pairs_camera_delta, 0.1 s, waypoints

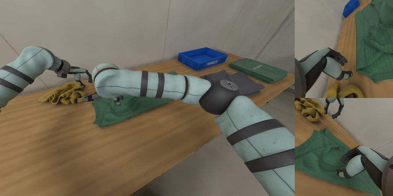R -126 14 447, 0 71 71, -17 -70 70, 29, tips 13 18 104, 18 60 105, 4 60 105. L -333 -82 542, 1 70 72, -46 64 -61, 29, tips 13 -18 104, 18 -60 106, 3 -60 106. Base. Head 0 28. Camera 442, 0 -72 -70

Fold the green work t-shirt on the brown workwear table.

R: position x=-66 y=+43 z=+5 rotation rx=+0.0 ry=+0.4 rz=+0.9 grip=+1 thumb thumb_x=+0 thumb_y=+0 thumb_z=+0 index index_x=+0 index_y=+0 index_z=+0 middle middle_x=+0 middle_y=+0 middle_z=+0 | L: position x=+17 y=+17 z=+38 rotation rx=+0.4 ry=+1.5 rz=+1.4 grip=+1 thumb thumb_x=+0 thumb_y=+0 thumb_z=+0 index index_x=+0 index_y=+0 index_z=+0 middle middle_x=+0 middle_y=-1 middle_z=+0 | base forward=+0 left=+1 turn_left=+0.0 | head pan=+0.2 tilt=+0.1
